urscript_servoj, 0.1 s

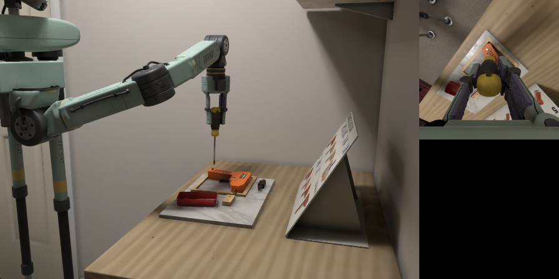R joints -19 107 -77 77 -74 106 -48, 502 490 222, -1 0 -100, 51 86 -1, 30. Torso joints 608. Camera 1294 -687 449, -56 80 -21, 82 57 0
servoj([-0.3384, 1.8748, -1.3470, 1.3503, -1.2982, 1.8458, -0.8421])
rq_move(190)
set_torso([0.608])

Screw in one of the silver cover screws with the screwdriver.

servoj([-0.3409, 1.8654, -1.3333, 1.3567, -1.3159, 1.8552, -1.3451])
rq_move(255)
